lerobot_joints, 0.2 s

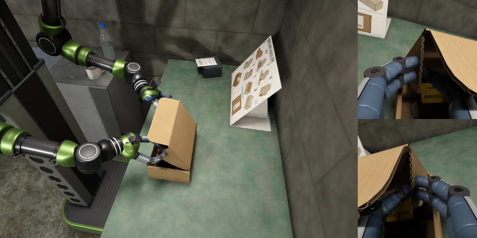R joints -3 -29 106 87 -45 19, 448 -109 167, 89 15 -43, 7 -98 -20, 0, tips 0 -10 144, 12 4 144, -12 4 144. L joints -4 -29 106 87 -45 18, 449 106 170, 89 -16 -42, -8 -98 20, 0, tips 0 8 144, 12 -6 145, -12 -7 144. Torso joints 786. Base. Camera 577 -500 804, -12 65 -75, 99 17 0
{"right_j1.pos": -3.0, "right_j2.pos": -29.2, "right_j3.pos": 106.1, "right_j4.pos": 86.8, "right_j5.pos": -45.2, "right_j6.pos": 18.8, "right_grip.pos": 0, "right_thumb_x.pos": 0.0, "right_thumb_y.pos": -9.9, "right_thumb_z.pos": 144.0, "right_index_x.pos": 11.5, "right_index_y.pos": 3.7, "right_index_z.pos": 143.9, "right_middle_x.pos": -11.5, "right_middle_y.pos": 4.2, "right_middle_z.pos": 144.3, "left_j1.pos": -3.6, "left_j2.pos": -29.1, "left_j3.pos": 106.3, "left_j4.pos": 86.9, "left_j5.pos": -45.2, "left_j6.pos": 18.5, "left_grip.pos": 0, "left_thumb_x.pos": 0.0, "left_thumb_y.pos": 7.6, "left_thumb_z.pos": 143.8, "left_index_x.pos": 11.5, "left_index_y.pos": -5.7, "left_index_z.pos": 144.6, "left_middle_x.pos": -11.5, "left_middle_y.pos": -6.8, "left_middle_z.pos": 143.8, "t1.pos": 785.9, "forward.pos": 0.0, "left.pos": 0.0, "turn_left.pos": 0.0}

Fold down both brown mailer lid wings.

{"right_j1.pos": -3.4, "right_j2.pos": -28.1, "right_j3.pos": 90.4, "right_j4.pos": 113.4, "right_j5.pos": -49.8, "right_j6.pos": -21.3, "right_grip.pos": 0, "right_thumb_x.pos": 0.0, "right_thumb_y.pos": 19.2, "right_thumb_z.pos": 125.0, "right_index_x.pos": 11.5, "right_index_y.pos": -17.1, "right_index_z.pos": 132.4, "right_middle_x.pos": -11.5, "right_middle_y.pos": -16.1, "right_middle_z.pos": 133.4, "left_j1.pos": -4.5, "left_j2.pos": -28.0, "left_j3.pos": 90.5, "left_j4.pos": 113.7, "left_j5.pos": -49.4, "left_j6.pos": -21.2, "left_grip.pos": 0, "left_thumb_x.pos": 0.0, "left_thumb_y.pos": -21.0, "left_thumb_z.pos": 125.0, "left_index_x.pos": 11.5, "left_index_y.pos": 17.7, "left_index_z.pos": 130.8, "left_middle_x.pos": -11.5, "left_middle_y.pos": 12.0, "left_middle_z.pos": 134.8, "t1.pos": 785.7, "forward.pos": 0.0, "left.pos": 0.1, "turn_left.pos": 0.0}
